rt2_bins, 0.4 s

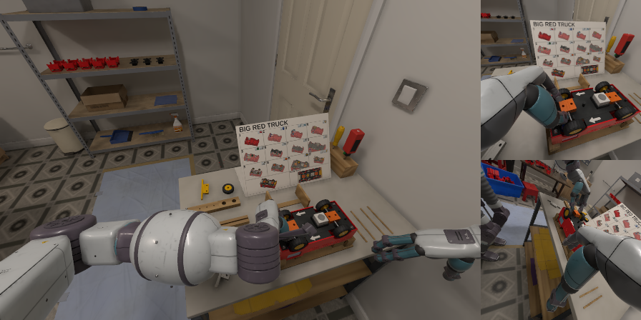R 407 -452 118, 0 0 -100, 34 94 0, 119, tips 18 -19 150, 31 140 150, 6 144 153. L 505 -126 127, 16 -52 -84, -95 -30 1, 15, tips 22 -34 153, 23 -82 155, 9 -56 79. Base. Camera 194 2 663, 76 2 -66, 2 -100 0

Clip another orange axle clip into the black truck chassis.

0 128 128 128 128 128 128 0 128 128 128 128 128 128 128 128 128 128 129 124 128 128 128 255 128 129 128 128 127 128 128 128 130 128 128 128
